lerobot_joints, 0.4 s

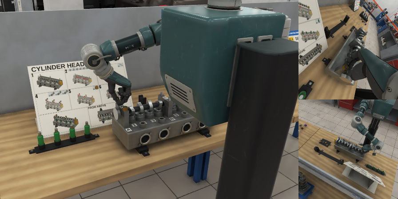R joints 85 -1 -106 76 -101 109 -14, 501 51 173, 0 0 -100, 4 -100 0, 0, tips 7 43 121, 24 60 126, 6 53 124, -10 41 58, -22 41 53. Torso joints 848. Base. Camera -425 442 640, 79 -45 -42, -48 -88 3
{"j1.pos": 84.6, "j2.pos": -1.1, "j3.pos": -106.2, "j4.pos": 76.0, "j5.pos": -100.7, "j6.pos": 108.9, "j7.pos": -14.3, "grip.pos": 0, "thumb_x.pos": 7.2, "thumb_y.pos": 42.6, "thumb_z.pos": 121.2, "index_x.pos": 24.4, "index_y.pos": 59.8, "index_z.pos": 125.9, "middle_x.pos": 5.7, "middle_y.pos": 53.1, "middle_z.pos": 123.6, "ring_x.pos": -9.8, "ring_y.pos": 40.9, "ring_z.pos": 58.1, "little_x.pos": -21.5, "little_y.pos": 40.7, "little_z.pos": 52.7, "t1.pos": 848.3, "forward.pos": 0.0, "left.pos": 0.0, "turn_left.pos": 0.0}

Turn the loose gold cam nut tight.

{"j1.pos": 78.6, "j2.pos": -3.6, "j3.pos": -95.8, "j4.pos": 53.3, "j5.pos": -85.2, "j6.pos": 114.2, "j7.pos": 18.0, "grip.pos": 0, "thumb_x.pos": 16.3, "thumb_y.pos": 56.1, "thumb_z.pos": 116.3, "index_x.pos": 22.1, "index_y.pos": 47.3, "index_z.pos": 121.5, "middle_x.pos": 5.7, "middle_y.pos": 45.1, "middle_z.pos": 120.6, "ring_x.pos": -9.8, "ring_y.pos": 41.9, "ring_z.pos": 56.1, "little_x.pos": -21.4, "little_y.pos": 41.2, "little_z.pos": 51.3, "t1.pos": 847.3, "forward.pos": -0.1, "left.pos": 0.1, "turn_left.pos": 0.0}
